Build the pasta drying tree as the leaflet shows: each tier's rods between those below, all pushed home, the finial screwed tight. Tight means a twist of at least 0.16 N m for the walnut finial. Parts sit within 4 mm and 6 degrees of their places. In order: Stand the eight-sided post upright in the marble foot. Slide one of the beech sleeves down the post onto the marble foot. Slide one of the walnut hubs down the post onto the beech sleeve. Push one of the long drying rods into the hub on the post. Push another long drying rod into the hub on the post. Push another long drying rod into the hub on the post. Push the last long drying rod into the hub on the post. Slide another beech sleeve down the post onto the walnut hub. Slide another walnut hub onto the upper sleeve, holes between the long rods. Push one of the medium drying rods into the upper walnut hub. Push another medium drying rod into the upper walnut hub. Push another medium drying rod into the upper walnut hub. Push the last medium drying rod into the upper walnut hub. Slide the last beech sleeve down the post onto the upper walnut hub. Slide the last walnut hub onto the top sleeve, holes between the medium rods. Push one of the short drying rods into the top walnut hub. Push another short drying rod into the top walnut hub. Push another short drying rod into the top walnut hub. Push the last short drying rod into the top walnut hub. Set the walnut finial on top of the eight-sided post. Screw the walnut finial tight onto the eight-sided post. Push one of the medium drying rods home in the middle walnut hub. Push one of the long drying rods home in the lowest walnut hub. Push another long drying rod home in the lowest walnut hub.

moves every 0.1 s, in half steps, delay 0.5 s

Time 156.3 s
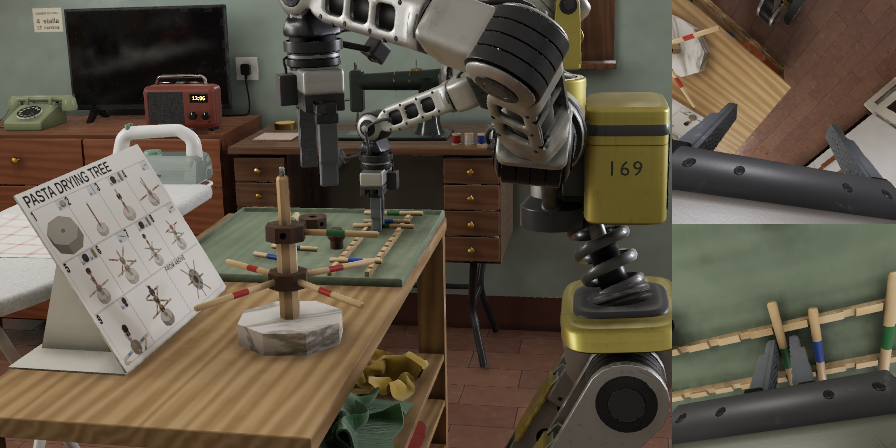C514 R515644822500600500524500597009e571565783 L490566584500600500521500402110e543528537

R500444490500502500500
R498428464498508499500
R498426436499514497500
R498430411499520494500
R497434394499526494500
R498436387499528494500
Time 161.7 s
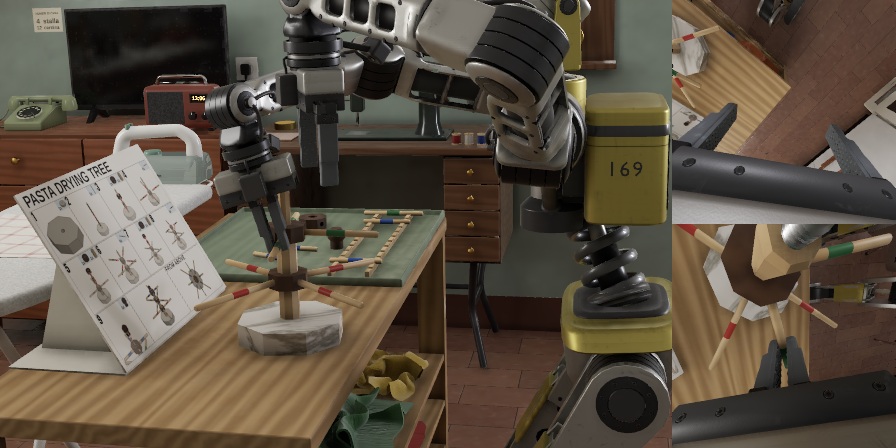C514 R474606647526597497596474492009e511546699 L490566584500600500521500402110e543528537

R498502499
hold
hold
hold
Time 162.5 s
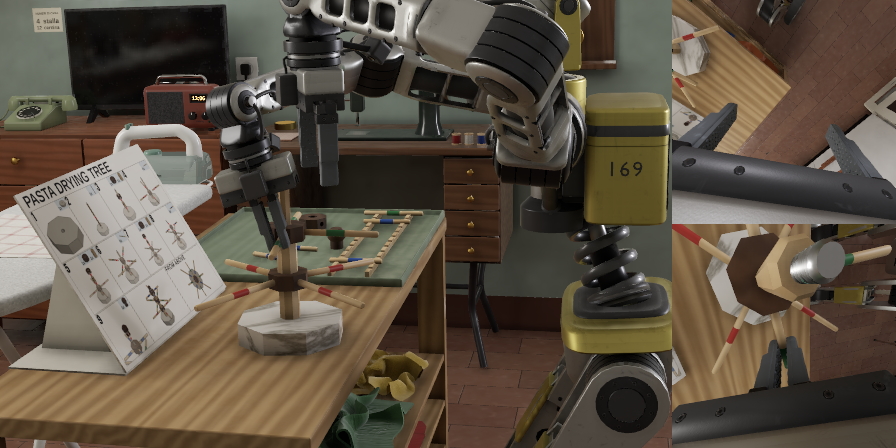C514 R474606649526597497596474492009e511546701 L490566584500600500521500402110e543528537

R500500510
R501500513
R501502513
R501500513
R499500512
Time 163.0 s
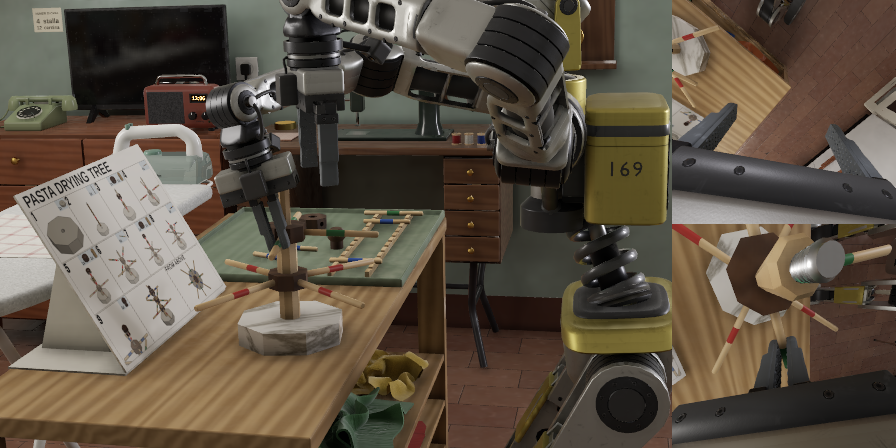C514 R474606649526597497596474492009e511546701 L490566584500600500521500402110e543528537

R502502508
R501502506
hold
hold
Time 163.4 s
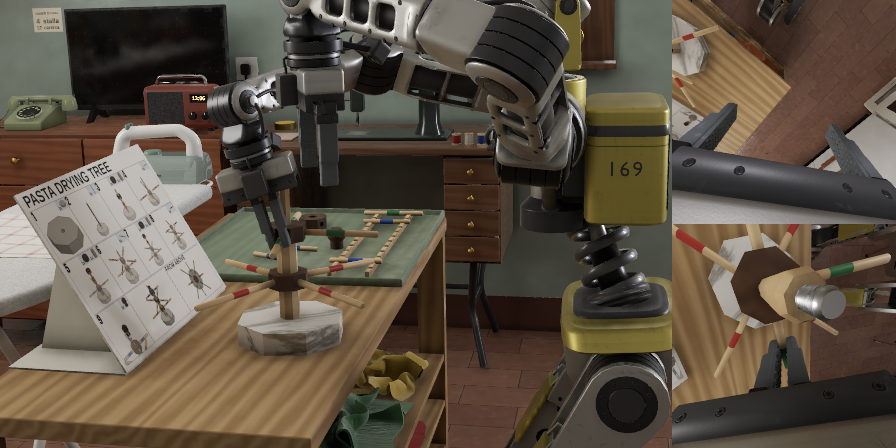C514 R474606651526597497596474492009e511545704 L490566584500600500521500402110e543528537

R500502500
R501502496
R500502493
R501500491502500501500
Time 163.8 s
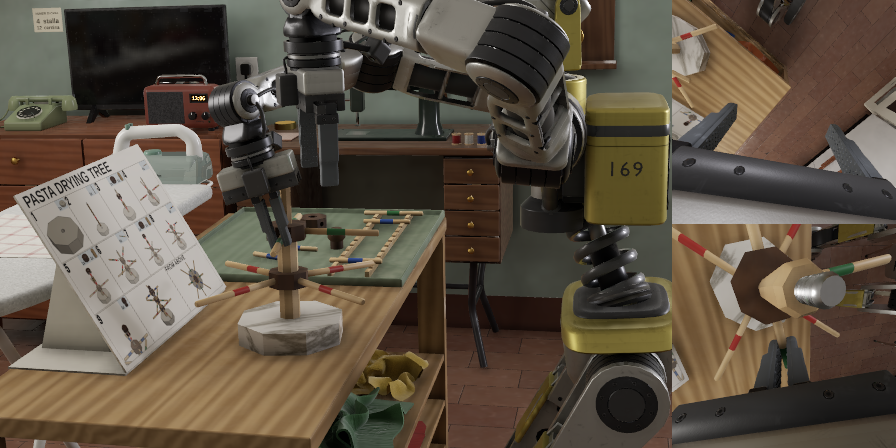C514 R474606652526597496596474492009e511544705 L490566584500600500521500402110e543528537

hold
hold
hold
R500500500500500500515
hold
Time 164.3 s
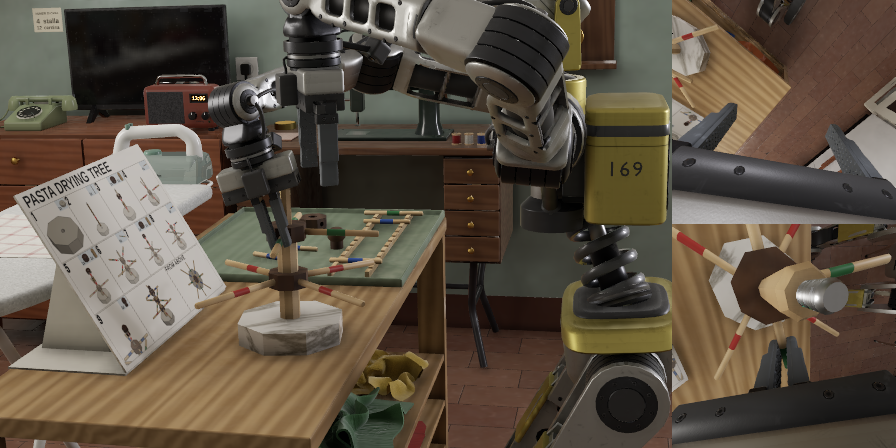C514 R474606651526597497596474492009e511545704 L490566584500600500521500402110e543528537

hold
hold
R498490496
R492472490
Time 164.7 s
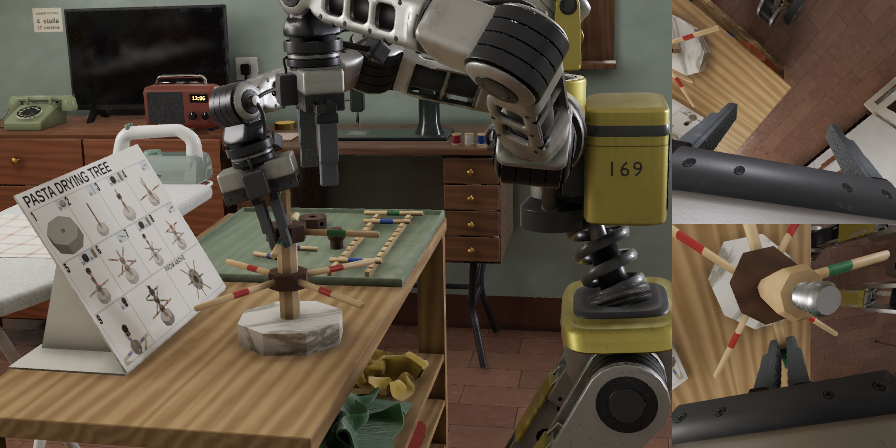C514 R474606651525597497596475492011e511545703 L490566584500600500521500402110e543528537

R487458487
R486452485
R489462488
R495482494
hold
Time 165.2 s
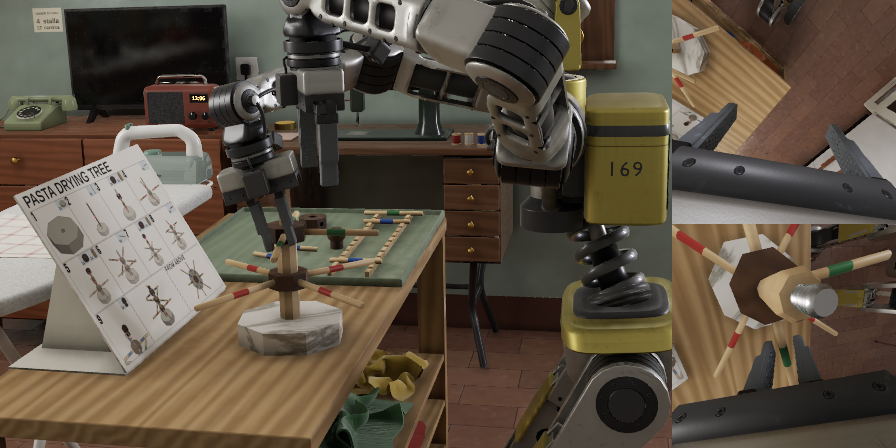C514 R474605651525597497596475492024e511544703 L490566584500600500521500402110e543528537

hold
hold
B500500504
B500500515
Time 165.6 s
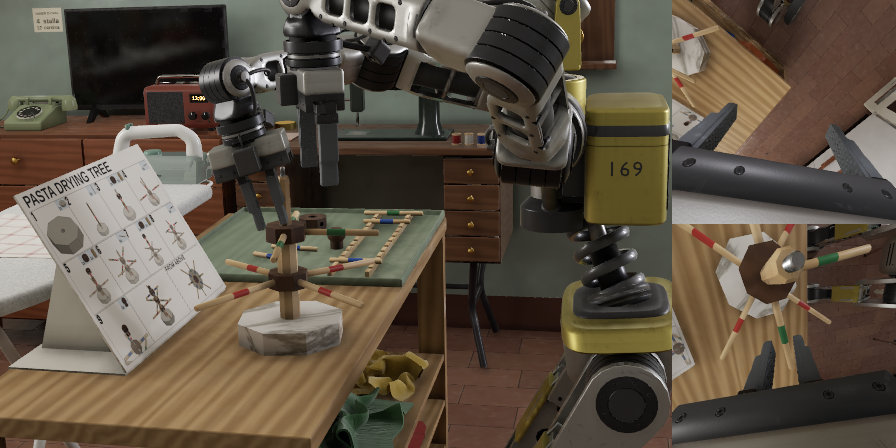C514 R472596648525597497596475492024e512543697 L490566584500600500521500402110e543528537

B500500530
R501500496 L501500498 B500500545
L502500497 B500500557
B500500565
B500500570
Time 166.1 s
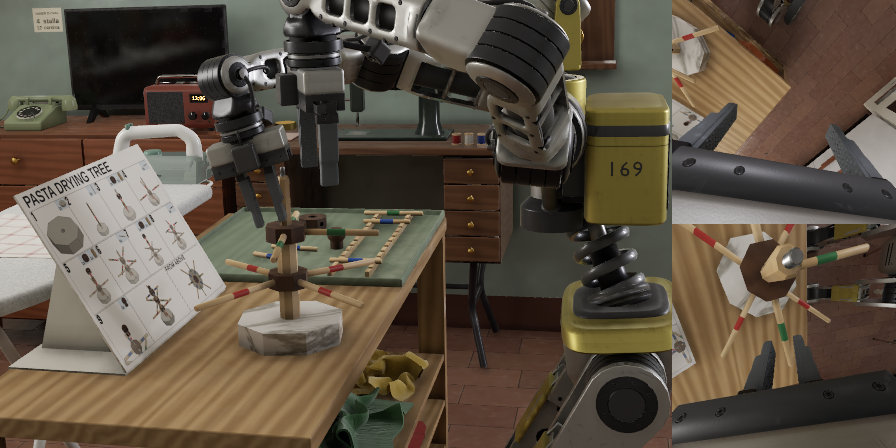C514 R471596647525597498596475493024e511543695 L491566584500600500522500403110e545528537

R500500500 B500500572
B500500570
B500500563
B500500553
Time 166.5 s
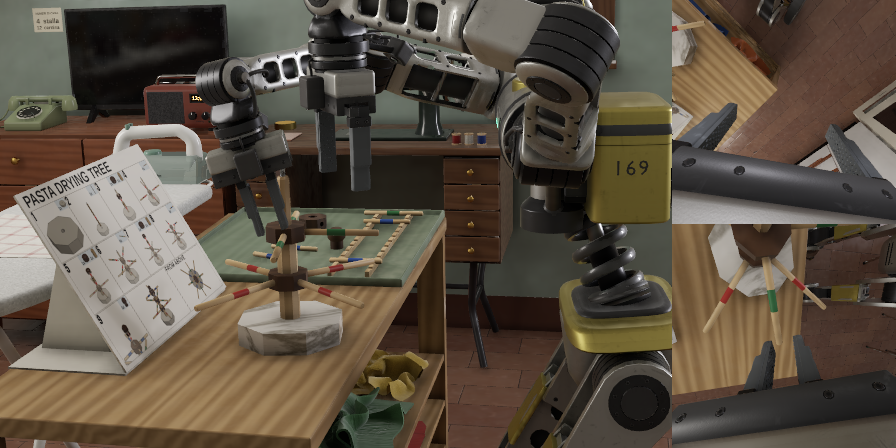C514 R473596630525597501596475507024e506543683 L502566571500600500536500407110e564528532

B500500540
R499500502 B500500525
L499500502 B498500510
R498500503 L496500502 B489500501
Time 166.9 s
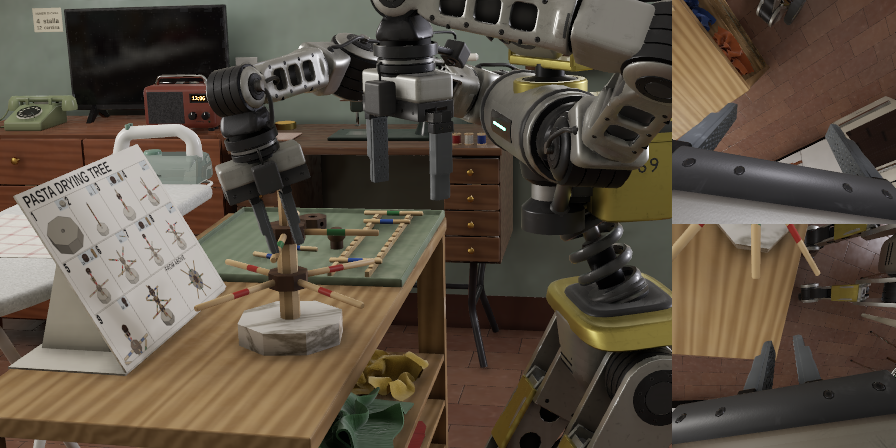C514 R480596608525597507593475527024e501543666 L521566556500600500555500416110e589528530

B474500498
R504498501500500500500 B459500499
B451500500
R503498499 B451500500
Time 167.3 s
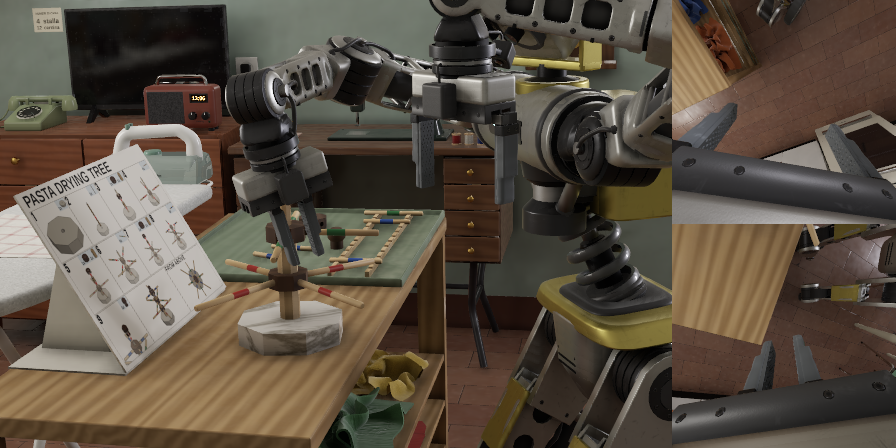C514 R485596598524597509590475536024e500543659 L531566550500600500563500422110e598528531

B459500500
B474500500
B490500498
B500500487
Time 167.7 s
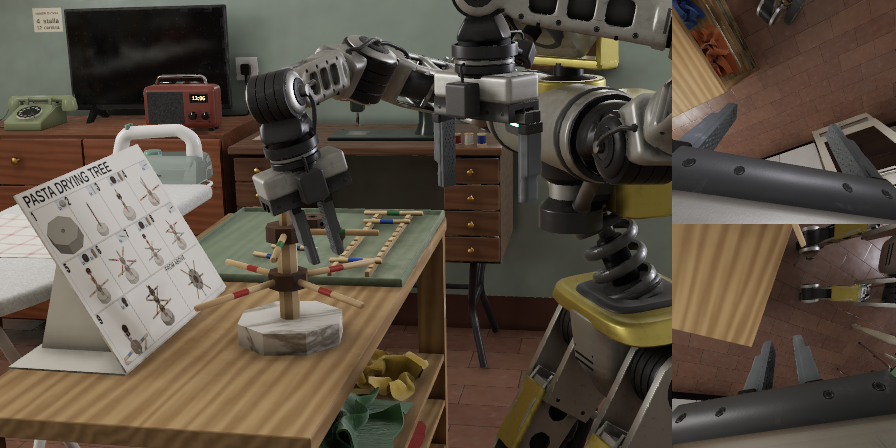C514 R497596601524597509590474536024e515543663 L542566553500600500563500422110e613527535

B503500470
R498500503 B501500453
B500500442
L499500502 B499500439
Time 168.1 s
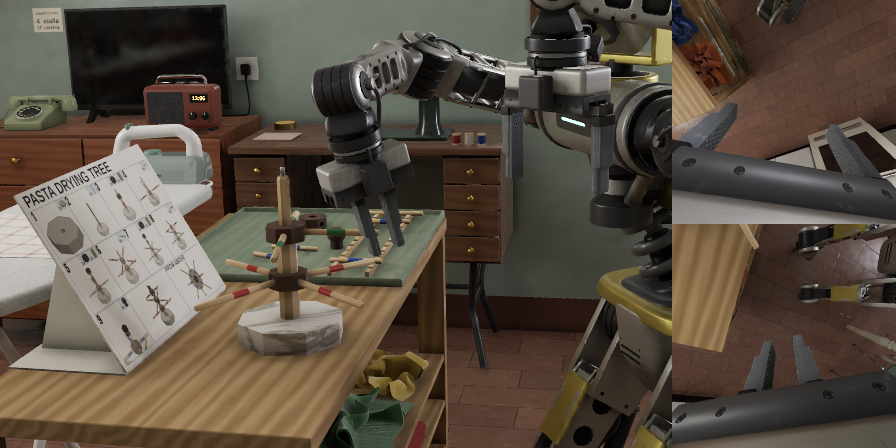C514 R512595605524597509590475536024e527543666 L558566557500600500563500422110e625528538

B500500443
B500500453
B500500469
R501500498
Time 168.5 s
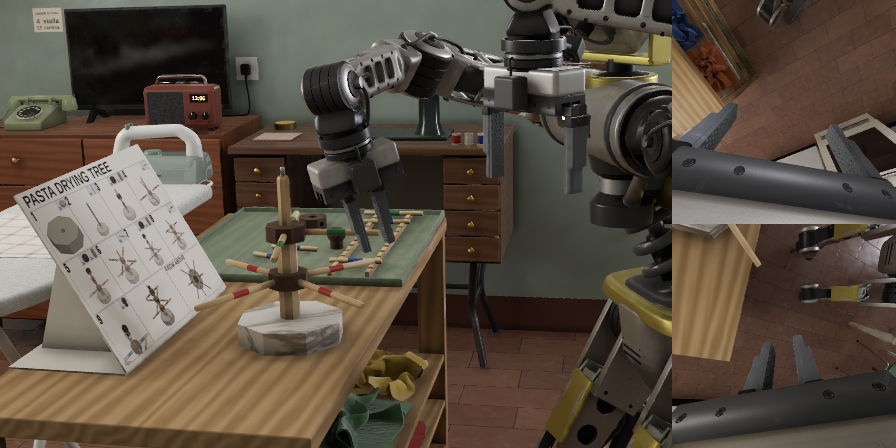C514 R506596615525597507593474526024e528543677 L547566563500600500555500416110e609528537

R502500497 L504500498
hold
hold
hold
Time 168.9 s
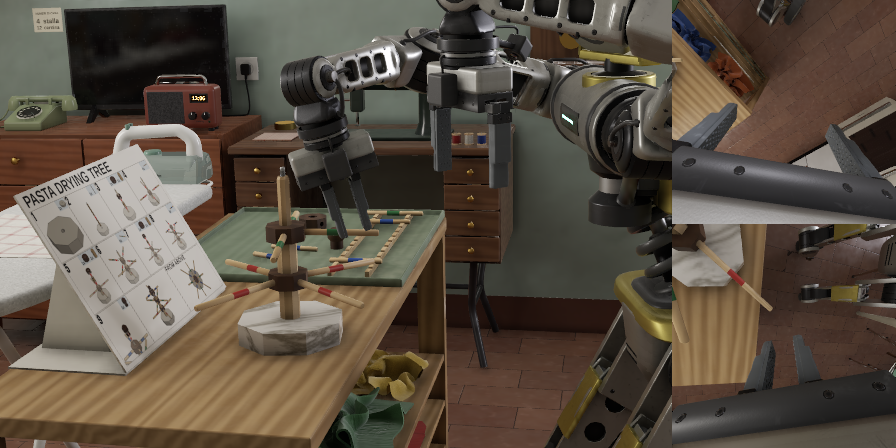C514 R501596631525597503596474513024e531543686 L533566573500600500542500409110e594527538

R502500528499496502500
R507500561498490506500
R509498596497486508500
R513498616497482508500
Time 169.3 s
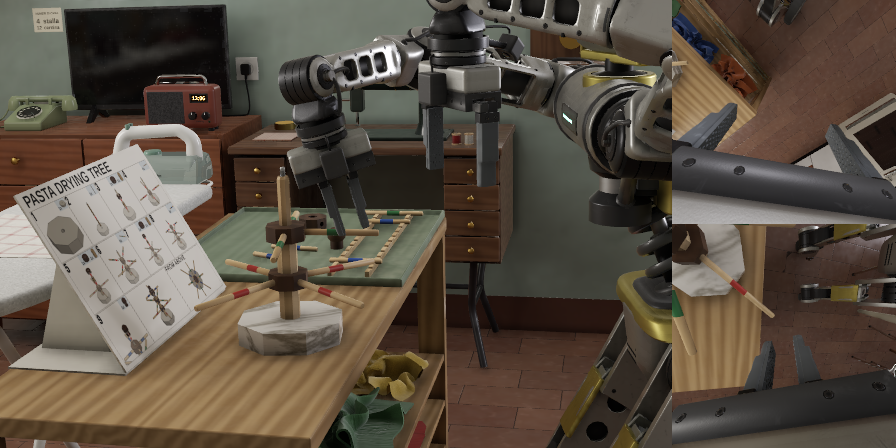C514 R501596632526597502596474511024e531543688 L532566574500600500540500408110e592528538

R513500626497480508500
R513502630499480509500
R514502631499478509500
R514502631499478509500
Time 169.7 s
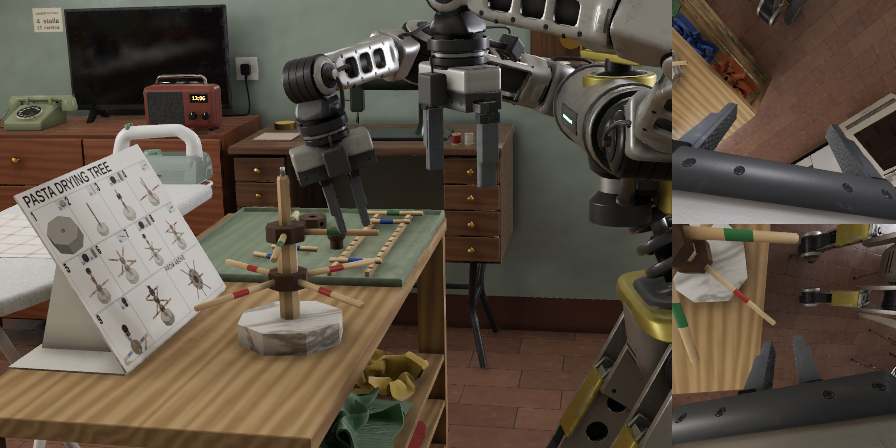C514 R502596641522597503596477516024e529538703 L532566574500600500540500408110e592528538

R513504630499478509500
R512506632500480510505
R513506633500480510500
R514504631502478508500
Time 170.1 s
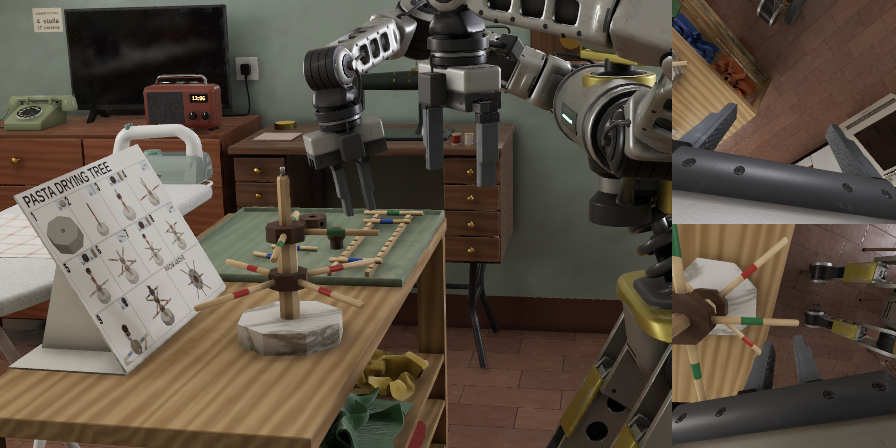C514 R504596668515599503594484530024e532532732 L532566574500600500540500408110e592528538

R513504630502478508500e578522592
R513506630502480508500e583528584
R513506630503480509500e588538577
R514506631503478509500e590546567
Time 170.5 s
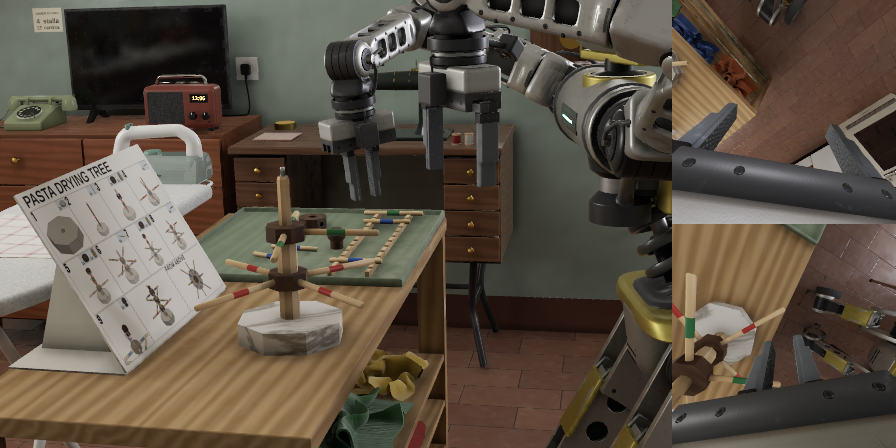C514 R507597692508600504590491542027e540533751 L532566574500600500540500408110e592528538

R513508633504478508500e591550558
R513510630504480508500
R513514630504480508500
R513518630505480511500
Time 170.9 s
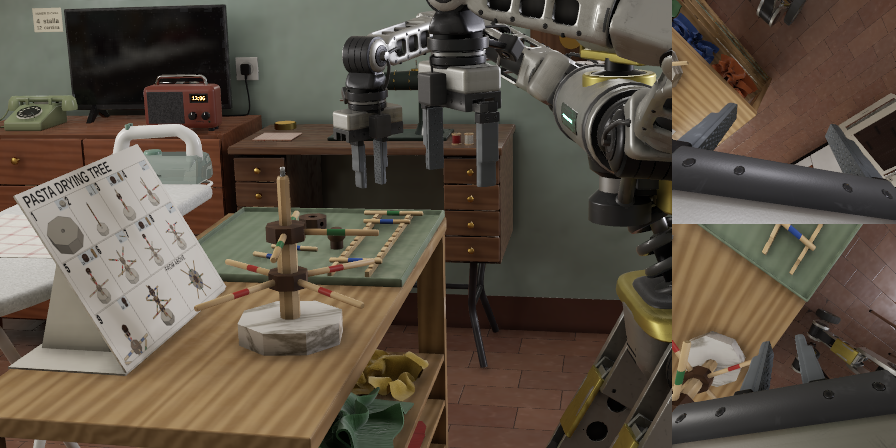C514 R510598723500600504582498557029e562541776 L532566574500600500540500408110e592528538

R513524630505480511500
R511528629506480509500
R512532627506480509500
R513536626506480509500
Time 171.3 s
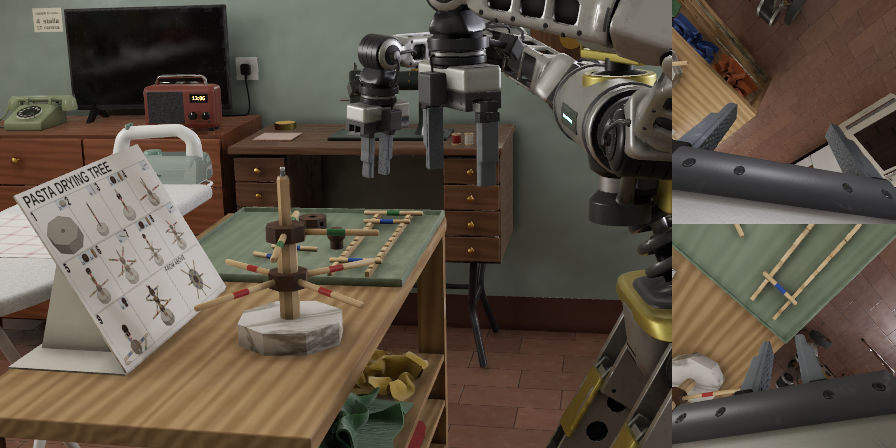C514 R513600751492600505572502570029e581553786 L532566574500600500540500408110e592528538

R513540626506480509500e540532498
R511540626508480510500e527528496
R512540624508480510500e516518499
R512538624508480510500e506506499
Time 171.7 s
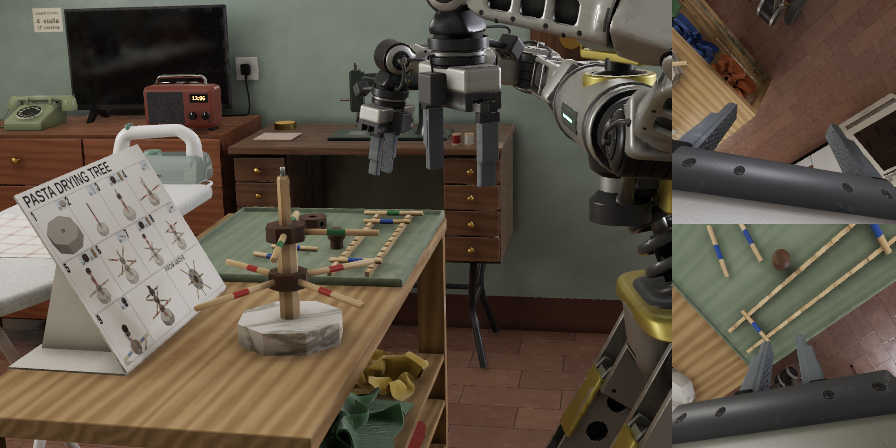C514 R516605775485599506561505579029e593561789 L532566574500600500540500408110e592528538

R512540624509480508500e494494501
R510538623509480508500
R511536619509480508500
R508534612508482510500
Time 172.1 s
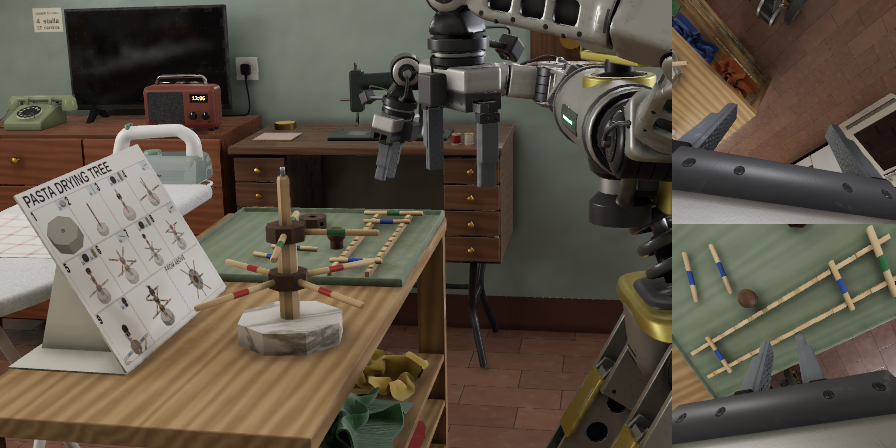C514 R519614805476597507547505588029e603569789 L532566574500600500540500408110e592528538

R506528591509488508500
R503516570508492506500
R499506540505494503500e457502495 Le500500500
hold
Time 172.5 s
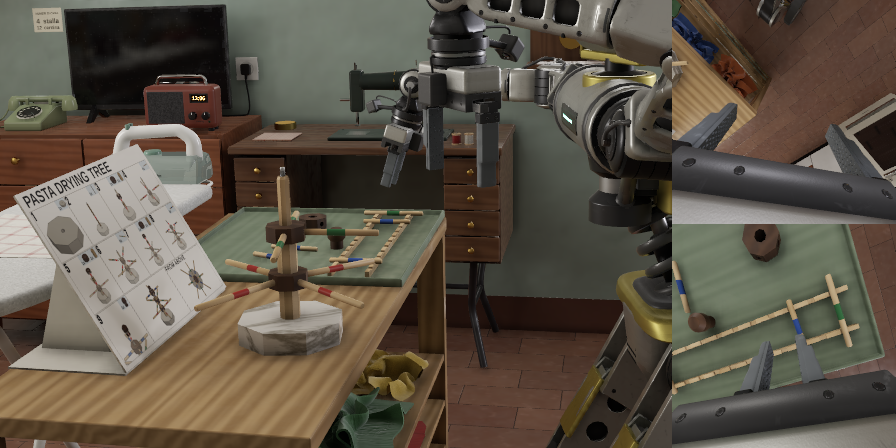C514 R522622828470595507534504594029e601568789 L532566574500600500540500408110e592528538

hold
hold
hold
hold
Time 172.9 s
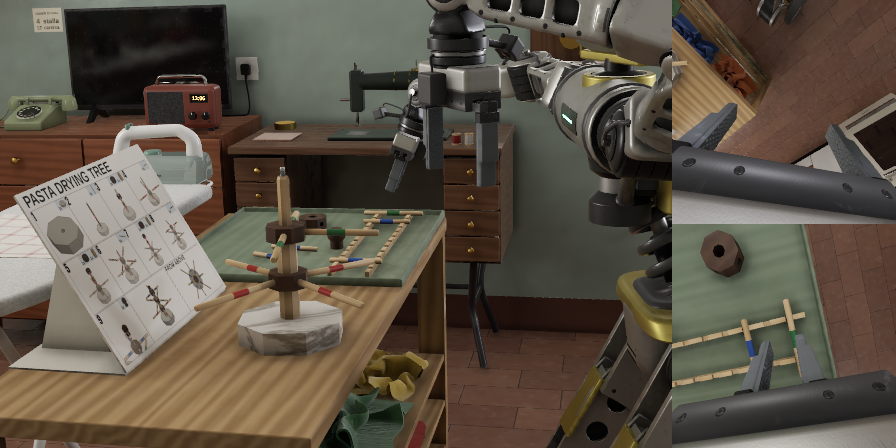C514 R524628848464593508524500597029e587563788 L532566574500600500540500408110e592528538

R497524501
R492548502
R489560502
R490556500
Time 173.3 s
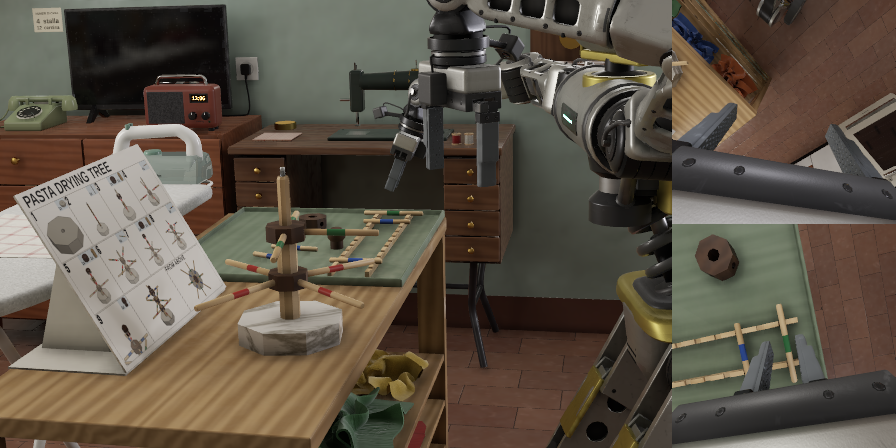C514 R523628849464593509523500597029e587564788 L532566574500600500540500408110e592528538

R494544501
R497532501
R500518500
hold
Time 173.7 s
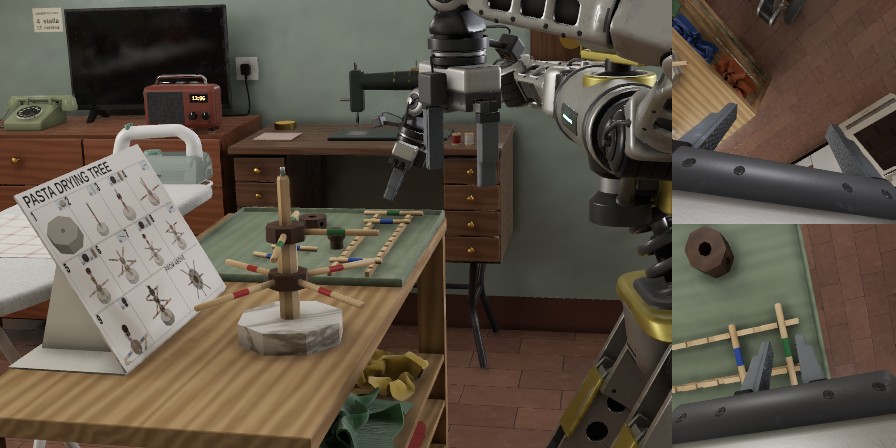C514 R522636849464593509523500597029e581567787 L532566574500600500540500408110e592528538

R499500502
R499500502500500500471
hold
hold
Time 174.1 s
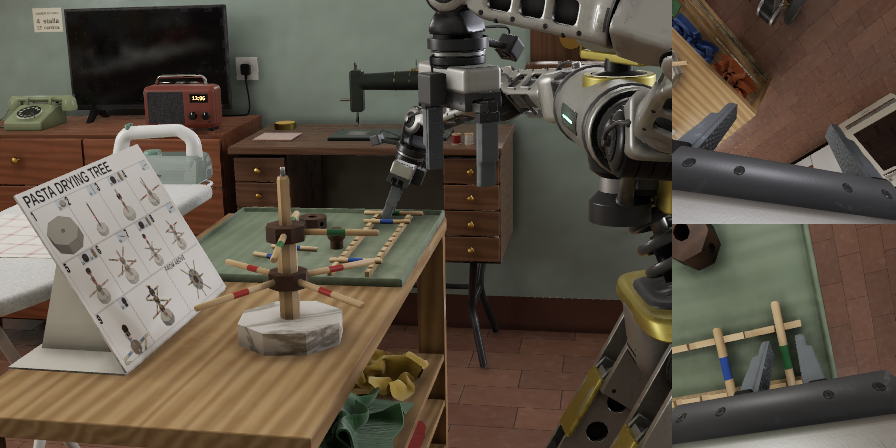C514 R521643849464593509523500597029e577571786 L532566574500600500540500408110e592528538

hold
hold
hold
R500478500
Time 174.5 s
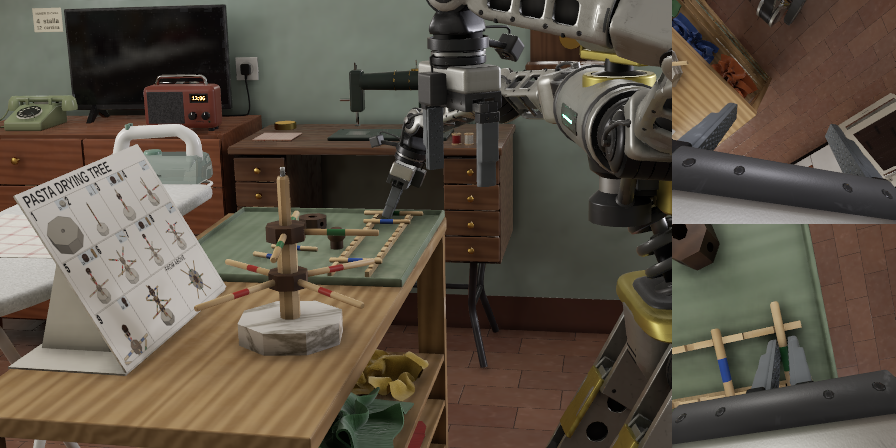C514 R521644849464593509523500597009e576571785 L532566574500600500540500408110e592528538

R500456500
R503448499
R501456498
R500474500
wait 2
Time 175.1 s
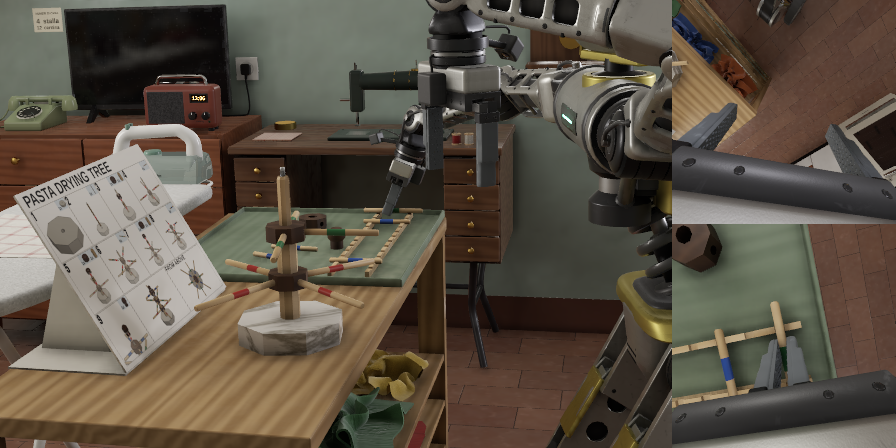C514 R521641850464593509523500597009e577570786 L532566574500600500540500408110e592528538

hold
hold
hold
B500500492
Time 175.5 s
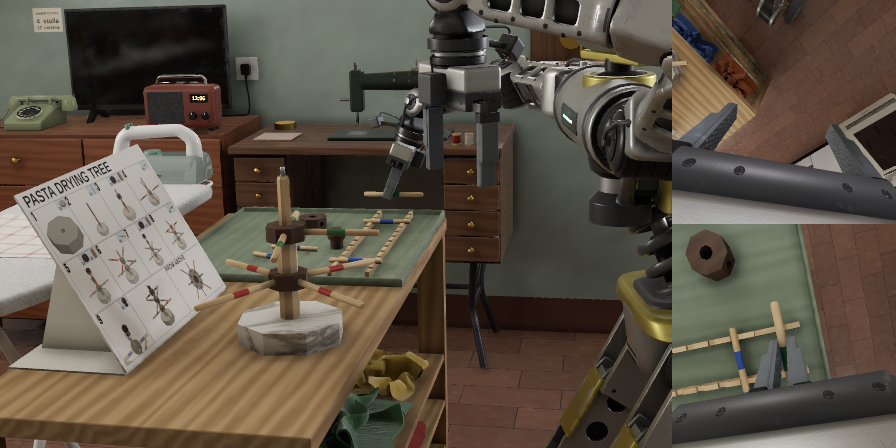C514 R521633849464593509523500597009e582566787 L532566574500600500540500408110e592528538

B500500477
R503500502 L499500502 B500500461
R503500502499502502500 B500500448
R503500502 B500500438
B500500431
R503500499 L499500502 B500500429
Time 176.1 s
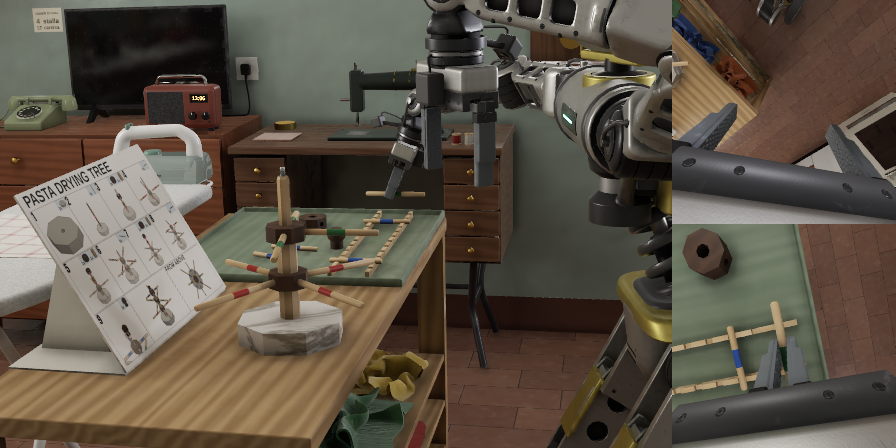C514 R524633851464593509525500597009e582566787 L530566575500600500539500408110e591528538

B500500432
R500500500 B500500439
B500500450
R497500501501500498500 L501500498 B500500464
